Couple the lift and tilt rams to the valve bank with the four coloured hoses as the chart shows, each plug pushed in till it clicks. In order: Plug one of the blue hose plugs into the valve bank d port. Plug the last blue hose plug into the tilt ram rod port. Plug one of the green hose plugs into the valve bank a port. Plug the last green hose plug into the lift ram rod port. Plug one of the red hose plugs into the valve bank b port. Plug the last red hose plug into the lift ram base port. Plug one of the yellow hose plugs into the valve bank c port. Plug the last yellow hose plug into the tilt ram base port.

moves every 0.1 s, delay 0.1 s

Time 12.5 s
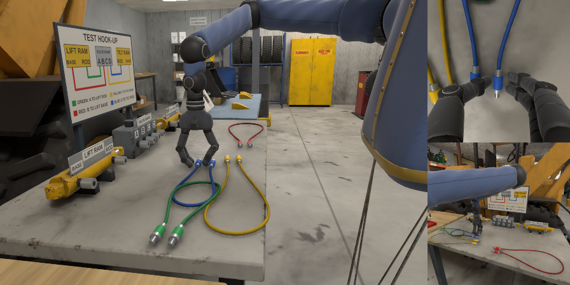C516 R483581491500600500400500510029t500474676i515525678m485525678e540456573

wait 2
Rt500504500i500495500m500495500
hold
Rt500504500i500495500m500495500
Rt500504500i500495500m500495500
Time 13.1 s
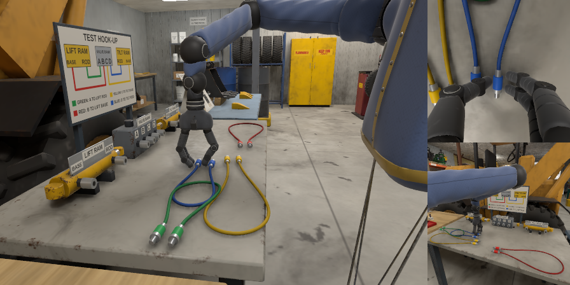C516 R483581491500600500400500510023t500476676i515522678m485522678e540456573

Rt500504500i500495500m500495500
Rt500501500i500495500m500495500
Rt500505499i500496499m500496499
Rt500519492i500486494m500487494
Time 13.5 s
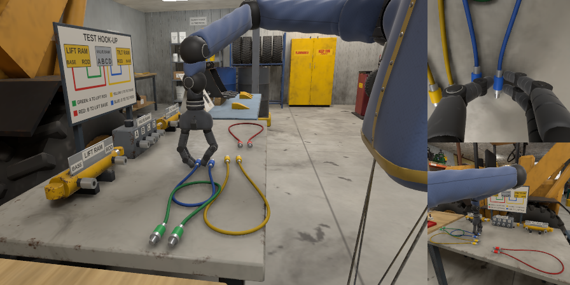C516 R483581491500600500400500509017t500478677i515518679m485518678e540456573

Rt500531484i500477489m500477489
Rt500535480i500474487m500474487
Rt500533482i500475488m500475489
Rt500529485i500478490m500478490
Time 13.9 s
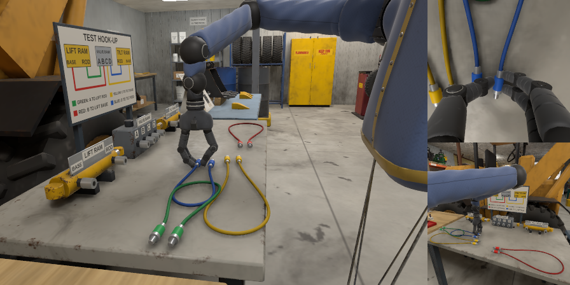C516 R483582491500600500400500510012t500481676i515516677m485516677e539456573

Rt500524489i500482493m500482493
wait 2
R501492499
R500483501e504489501
R499473503501498500500
R499466506500494500500
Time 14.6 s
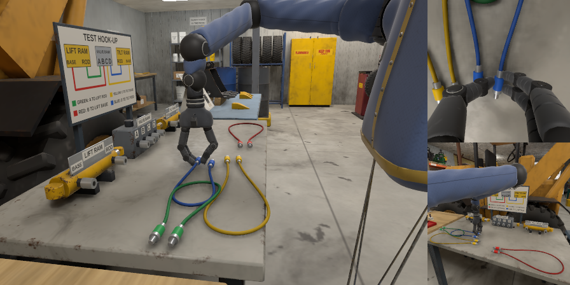C516 R483578492500600500400500510013t500481676i515516677m485516677e540453573

R497461514500487500500
R495461523500480500500t500527486i500479490m500479491e520476509
R494471528500476499500t500531484i500476489m500477490e520481510
R494482531500475499500t500534482i500473488m500474488e518490510
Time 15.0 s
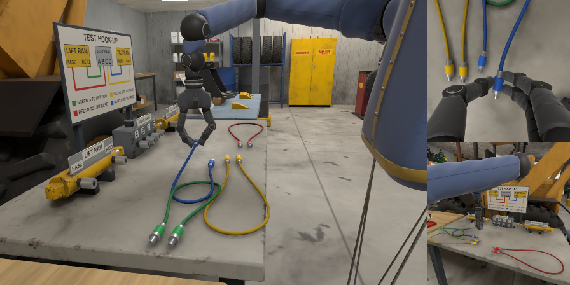C516 R482563498500600500400500490013t500481676i515516677m485516677e547443576

R493491533500474500500e517494510
R493495535501474500500
R493497535501473500500t500533482i500473487
R494498535500473500500
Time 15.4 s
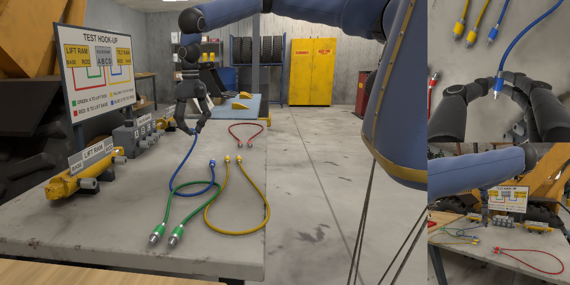C516 R478558515500600500415500448012t500482676i515516677m485516677e557439582

R494498535500474500500
R493498535501474501500e512496506
R492499536501473501500e509497504
R493499535501473500500e507500504
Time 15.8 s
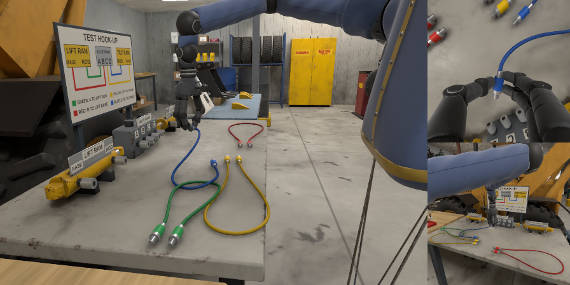C516 R474558531500600500442500418012t500482675i515516677m485516677e562438585

R492502536500473500500e506501504
R490507537500474500500e502502502
R486516535501478500500e496507500
R482524530501483501500e488513497
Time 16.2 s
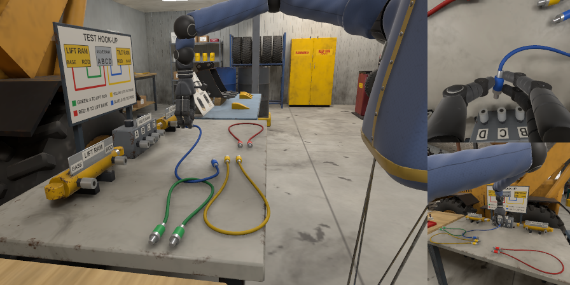C516 R470561548501600500479500402012t500482675i515516677m485516677e563439586

R480524522501490501500
R480520514501496501500e483521496
R482511508e486524498
R487503503
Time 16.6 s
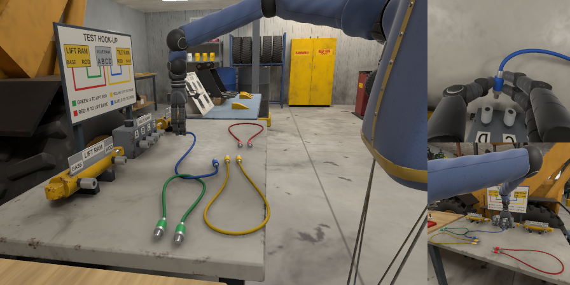C516 R461570557501600500492500400012t500482675i515516677m485516677e558444584

R493499500
R498498498
hold
hold
